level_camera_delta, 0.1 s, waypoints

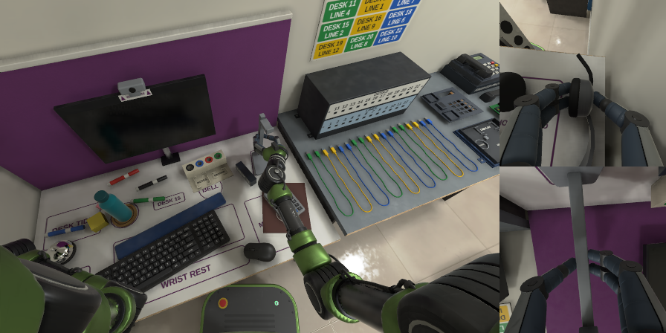R 48 713 597, -39 26 88, -91 0 -41, 12, tips 0 -15 145, 12 14 146, -12 14 146. L -644 813 -24, 21 79 -57, -94 0 -35, 25, tips 0 19 145, 12 -23 146, -12 -23 146. Base. Head 0 57. Camera 1597, 0 84 54, 100 0 0

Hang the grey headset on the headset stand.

R498502511500507500488t500523489i500482492m500485494 L500500499500500500486t500480492i500519493m500517495 B499500500 E505498
